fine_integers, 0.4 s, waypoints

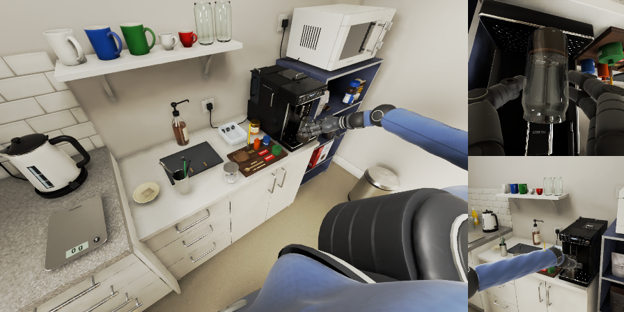R 594 -883 138, 81 12 -58, -15 99 0, 68, tips 0 -46 176, 15 45 177, -15 45 178. Base. Head -34 44. Camera 120 -58 744, 60 -40 -69, -57 -82 -1
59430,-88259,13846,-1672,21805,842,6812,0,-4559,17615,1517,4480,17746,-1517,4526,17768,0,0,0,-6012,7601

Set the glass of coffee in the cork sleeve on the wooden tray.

58008,-83061,16414,-1483,21828,742,5343,0,-2279,17124,1517,2615,17446,-1517,2759,17472,2,0,3,-5996,7593
